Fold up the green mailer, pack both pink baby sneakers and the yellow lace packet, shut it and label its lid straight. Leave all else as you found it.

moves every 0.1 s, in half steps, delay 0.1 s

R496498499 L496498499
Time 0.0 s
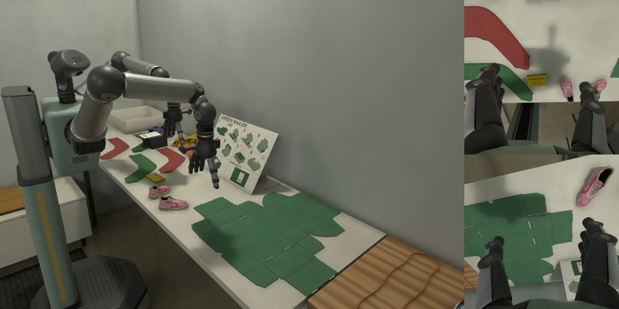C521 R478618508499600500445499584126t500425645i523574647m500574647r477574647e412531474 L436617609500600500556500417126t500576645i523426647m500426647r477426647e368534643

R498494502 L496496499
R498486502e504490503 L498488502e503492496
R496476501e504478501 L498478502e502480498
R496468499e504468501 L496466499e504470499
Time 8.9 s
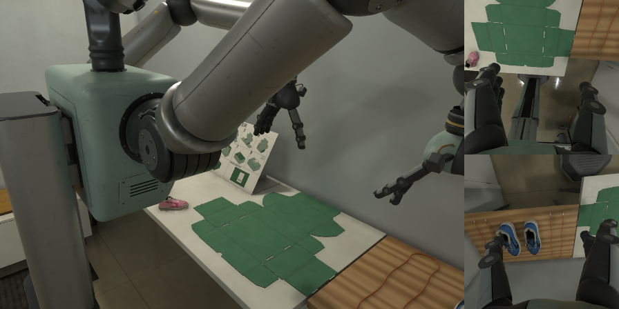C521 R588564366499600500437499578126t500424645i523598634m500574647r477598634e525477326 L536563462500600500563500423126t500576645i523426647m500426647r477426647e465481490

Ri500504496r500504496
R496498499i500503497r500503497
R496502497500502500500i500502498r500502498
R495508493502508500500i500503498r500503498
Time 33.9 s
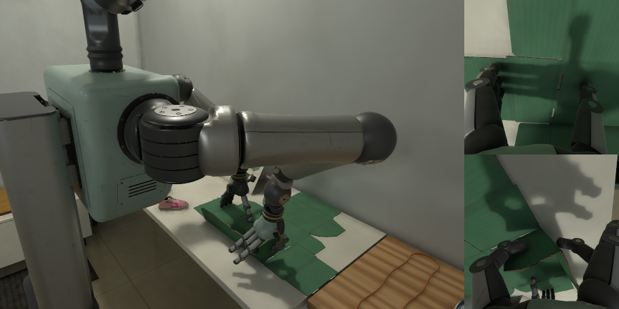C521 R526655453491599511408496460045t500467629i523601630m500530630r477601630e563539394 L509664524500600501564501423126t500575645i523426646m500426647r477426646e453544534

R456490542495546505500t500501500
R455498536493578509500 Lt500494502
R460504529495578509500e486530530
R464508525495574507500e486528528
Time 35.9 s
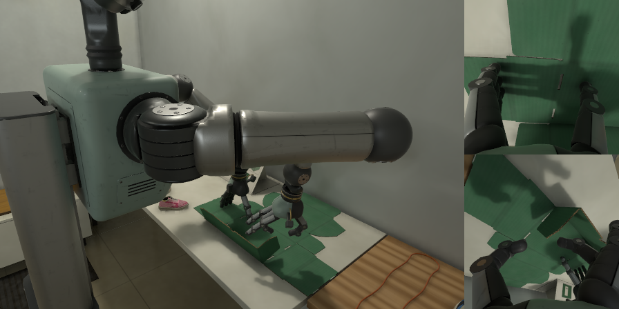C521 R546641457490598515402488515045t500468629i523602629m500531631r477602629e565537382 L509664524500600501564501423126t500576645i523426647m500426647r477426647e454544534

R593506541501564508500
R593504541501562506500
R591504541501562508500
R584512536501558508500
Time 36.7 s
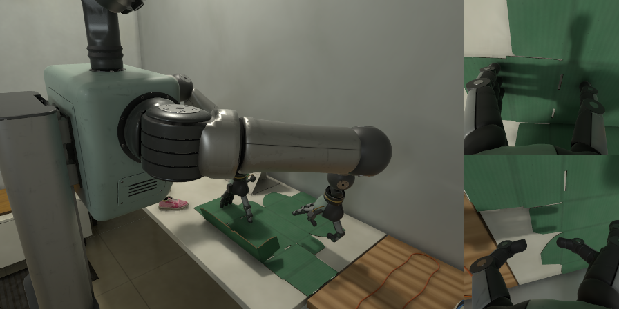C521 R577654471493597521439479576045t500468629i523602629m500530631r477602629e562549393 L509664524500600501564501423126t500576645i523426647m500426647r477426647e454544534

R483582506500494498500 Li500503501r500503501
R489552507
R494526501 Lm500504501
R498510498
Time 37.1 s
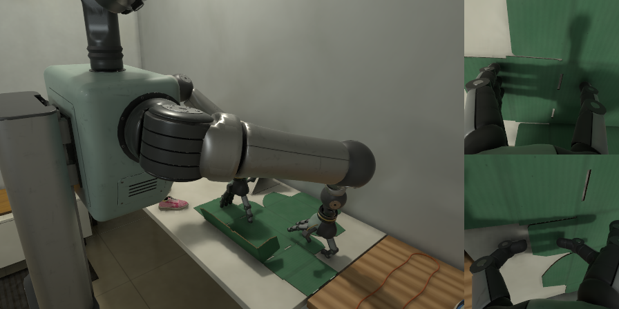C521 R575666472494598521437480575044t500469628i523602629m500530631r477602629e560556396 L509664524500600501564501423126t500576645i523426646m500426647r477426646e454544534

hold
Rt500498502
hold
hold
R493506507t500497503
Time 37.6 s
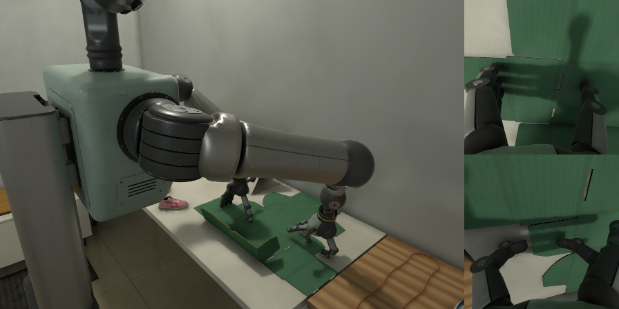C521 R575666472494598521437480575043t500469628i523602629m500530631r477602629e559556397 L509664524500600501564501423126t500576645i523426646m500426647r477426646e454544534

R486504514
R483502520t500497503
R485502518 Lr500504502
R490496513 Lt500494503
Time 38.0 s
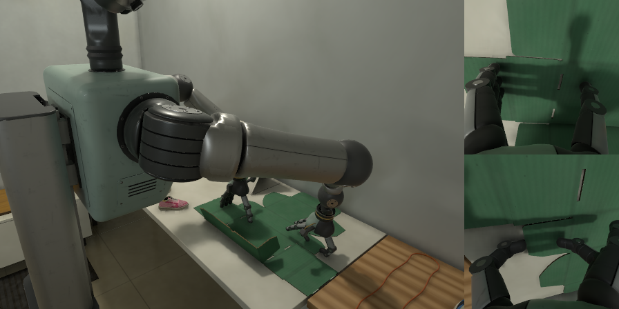C521 R573666474494598520437481575047t500466629i523602629m500530631r477602629e559556399 L509664524500600501564501423126t500576645i523426646m500426647r477426646e454544534

R493492507
R495482505504498503500t500504501
R495472505505498505500t500505500
R493464509507498505500t500507499
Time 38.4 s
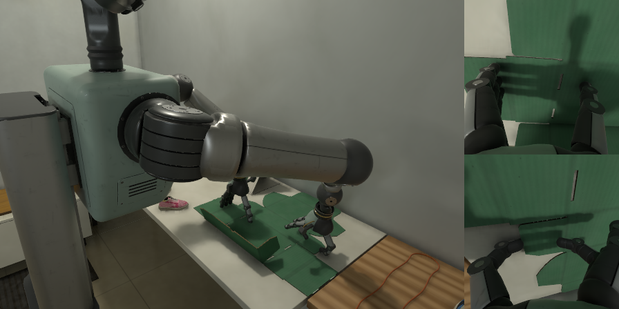C521 R573663475493597522437479575050t500462632i523602629m500530631r477602629e560554397 L509664524500600501564501423126t500575645i523426646m500426647r477426647e454544534

R488462513507498505500t500508498
R481456522507498505500
R476454529507498507500t500509497
R471460534507498507500t500510497 Li500504502
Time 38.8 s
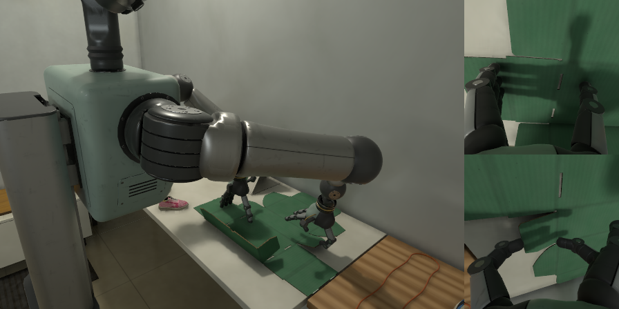C521 R571655476490596526437474573050t500462632i523602629m500530631r477602629e562551393 L509664524500600501564501423126t500575645i523426646m500426647r477426647e454544534

R469474536507498507500t500511497 Lt500495502
R476490527t500510497
hold
R491508507t500503501
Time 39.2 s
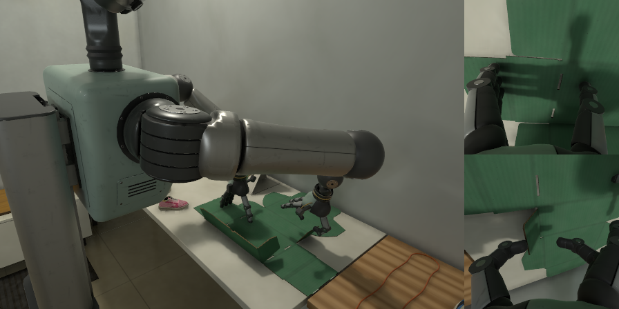C521 R568649481487595529437470572040t500472625i523602629m500530631r477602629e561549395 L509664524500600501564501423126t500575645i523426647m500426647r477426647e454544534

Rt500500503 Li500504501m500504501
Rt500498505 Lr500504501
Rt500496506 Lt500495501
R496506499t500494506 Lm500504502
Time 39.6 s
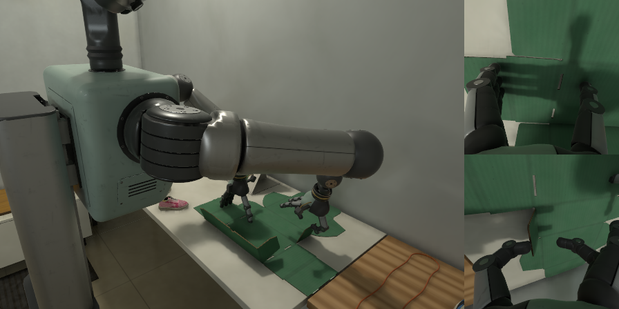C521 R567649481487595529438470572037t500475625i523602629m500530631r477602629e561549395 L509664524500600501564501423126t500576645i523426647m500426646r477426647e454544534

R510504485493500493500t500493507e501488510
R525506467484502486500t500492506 Lt500494502
R529520464487502488500
R527538465495500495500t500498500 Lt500494503
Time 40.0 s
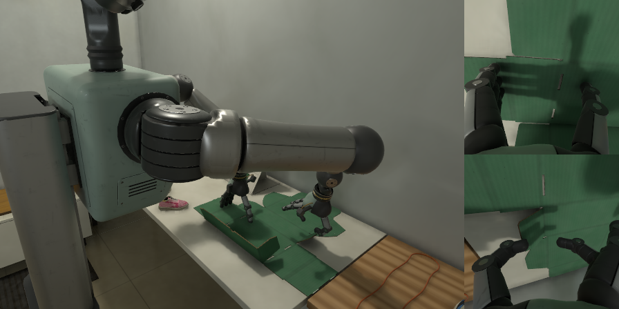C521 R571650477493597522436479574044t500469631i523602629m500530631r477602629e562547395 L509664524499600501564501423126t500576644i523426646m500426647r477426646e454544533

R525554467t500500498
R522558471500500502500
R512556485
R495548505502500500500 Lt500493504
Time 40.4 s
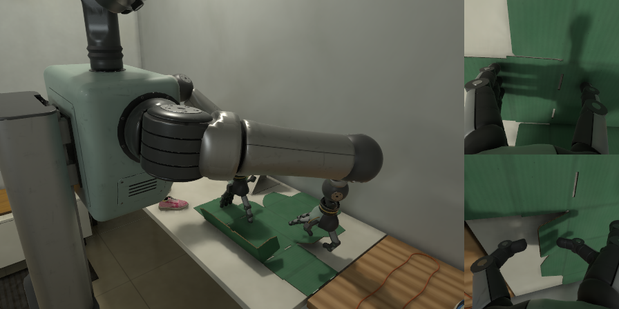C521 R576662470493598521437480575044t500468630i523602629m500530631r477602629e561554394 L509664524499600501564501423126t500576644i523426646m500426647r477426646e454544534

R476524529
R462496545 Lt500493503
R457476551498500498500 Lr500503502
R464456545497500495500e493472539
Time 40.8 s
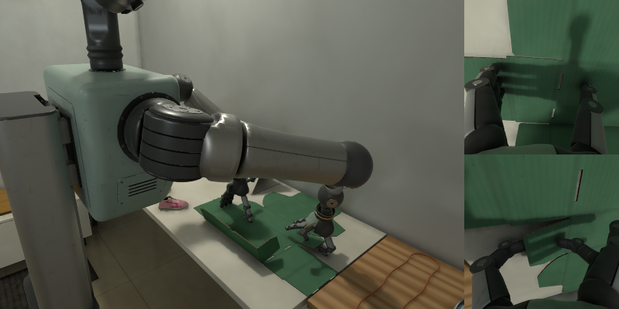C521 R571665477493597521437479574044t500468629i523602629m500530631r477602629e558556400 L509664524500600501564501423126t500576645i523426646m500426647r477426646e454544534

R466444544493500495500 Li500503502
R464444545491502493500
R456462555
R451486560
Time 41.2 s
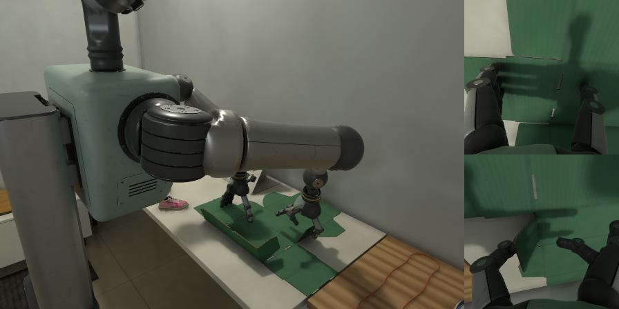C521 R563654486498599517436486576045t500467629i523602629m500530631r477602629e555549410 L510664524500600501564501423126t500575645i523426647m500426647r477426647e454544534

R452516558 Lr500504501
R454536554 Lt500494502i500504501m500504501
R464554545t500501499
R476558531
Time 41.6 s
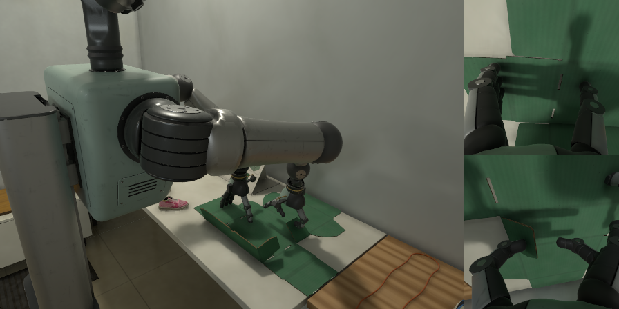C521 R553659499498599516436486576045t500467629i523602629m500530631r477602629e546556423 L509664524500600501564501423126t500576645i523426647m500426647r477426647e454544534

R503510496
R532452460
R556444431e562454434
R565460420e554460427
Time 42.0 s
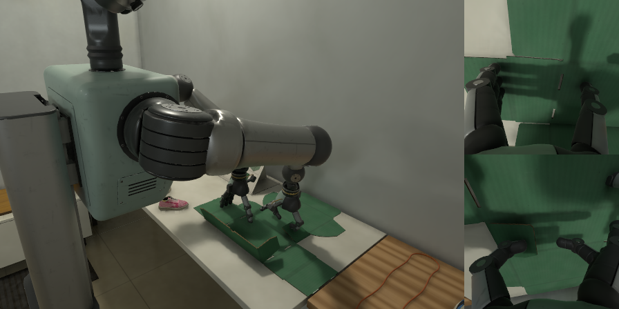C521 R555657496499599516436487576044t500468628i523602629m500530631r477602629e552552416 L509664524499600501564502423126t500576644i523426647m500426646r477426647e454544534

R553448437
R536420458500500502500 Lt500493503m500503502
R520436442499500504500 Li500503501
R510478411499500506500 Lt500493503
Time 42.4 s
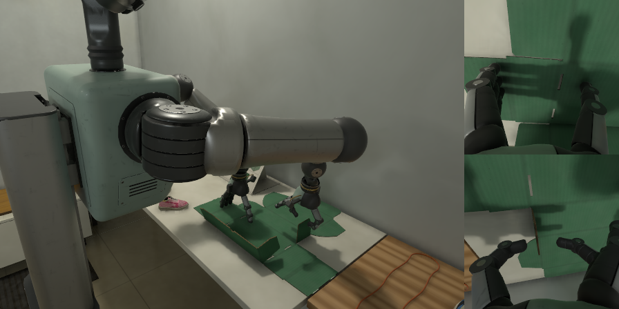C521 R566644483498599517436486576044t500468628i523602629m500530631r477602629e560543400 L509664524500600501564501423126t500576645i523426647m500426647r477426647e454544534

R511504392499500508500
R513510391499498510500e521498406 Lt500492503
R510510394499498510500e514494411
R510506396499500508500
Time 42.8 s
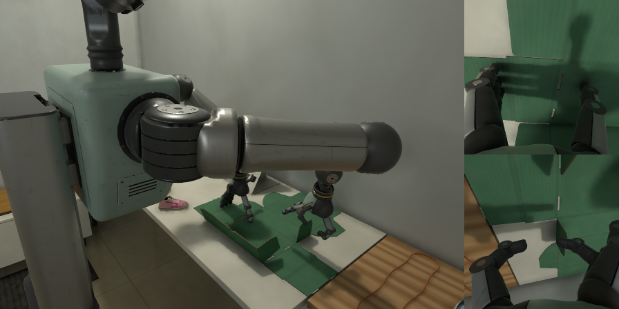C521 R568644459492598517437482575044t500468628i523602629m500530631r477602629e565542378 L509664524500600501564501423126t500576645i523426646m500426647r477426646e454544534

R510504396499500508500 Lt500493503m500504501
R512506401499500508500
R507524430
R502544468
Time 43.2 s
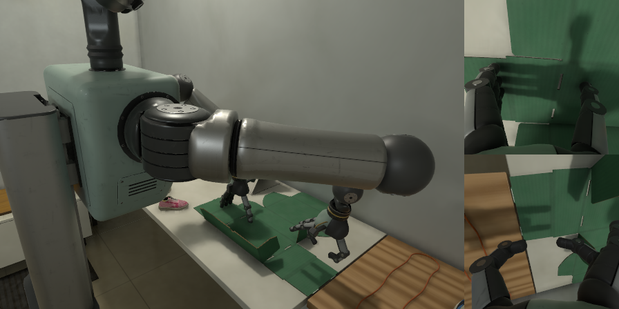C521 R570646437487598517438479575044t500468628i523602629m500530631r477602629e565542360 L509664524500600501564501423126t500576645i523426646m500426646r477426646e454544534

R501560496
R499568508 Li500504502
R499572508e499532534
R499566504
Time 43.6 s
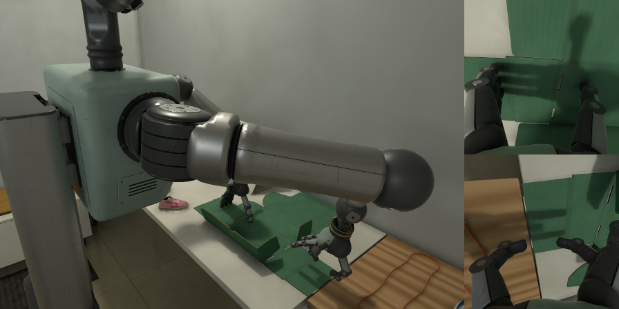C521 R570659436486598516438479575044t500468628i523602629m500530631r477602629e565549365 L509664524500600501564501423126t500576645i523426646m500426646r477426646e454544534

R498544502
R498522502
Rt500499502
Lm500504502
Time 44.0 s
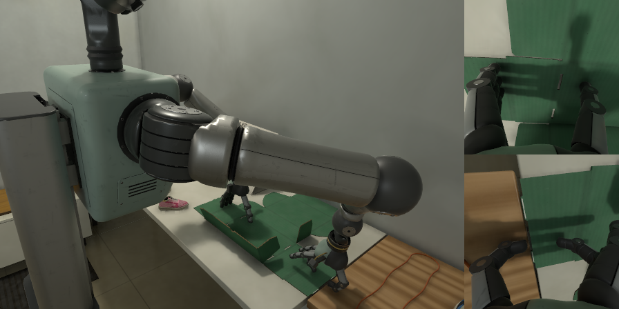C521 R570666436487598516438480576043t500469627i523602629m500530631r477602629e564552367 L509664524500600501564501423126t500576645i523426647m500426646r477426646e454545534

Lr500504502
Rt500498503
hold
R493506507
R486504514t500497504 Lt500492503
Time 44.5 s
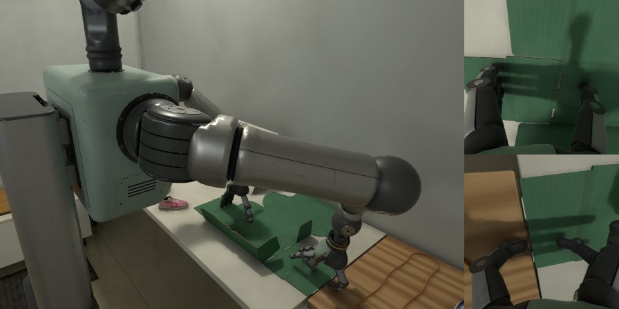C521 R570666437488598515438481576044t500468628i523602629m500530631r477602629e564552367 L509664524500600501564501423126t500576645i523426647m500426647r477426647e454545534

R481502518 Lm500505501
R482500516
R486496510
R491492505
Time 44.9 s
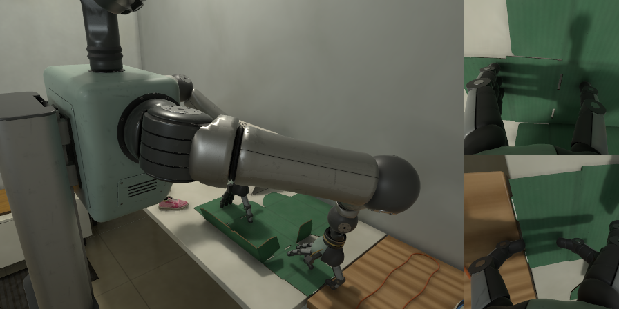C521 R568665439488598515438480576049t500464631i523602629m500530631r477602629e564552368 L510664524500600501564501423126t500575645i523426647m500426646r477426647e454545534

R494484503t500503500
R495474505503500505500t500505499 Lm500504502
R493466509505500505500 Lr500505501
R490464513507500505500t500506498
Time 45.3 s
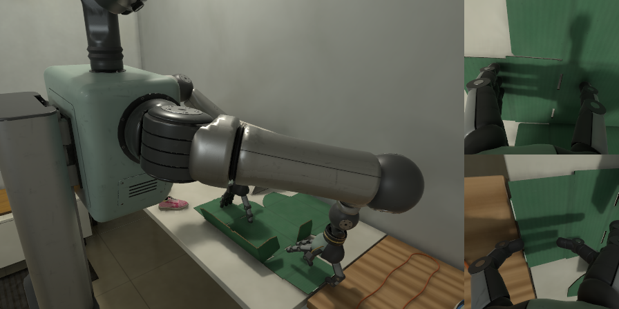C521 R568661439486597517438477575049t500463632i523602629m500530631r477602629e565550365 L510664524500600501564501423126t500575645i523426647m500426646r477426647e454544534

R485458520507500505500t500507498
R480454526507500505500t500509497
R476458531507500505500 Lt500493503i500505501
R473468535507498507500t500511496
